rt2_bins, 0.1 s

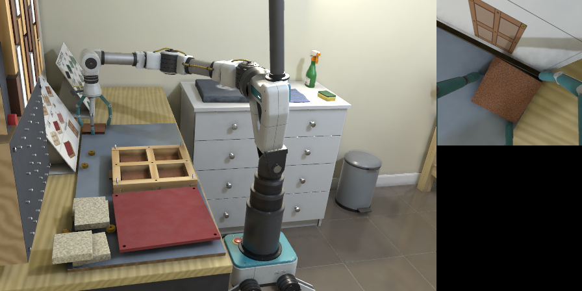R 698 -383 28, 0 0 -100, -7 -100 0, 120, tips 0 -66 200, 58 33 200, -58 33 199. Base. Camera 632 1401 784, -25 -87 -43, -97 24 7

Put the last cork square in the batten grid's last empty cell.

0 128 128 128 128 128 128 79 128 128 128 128 128 128 128 128 128 128 128 128
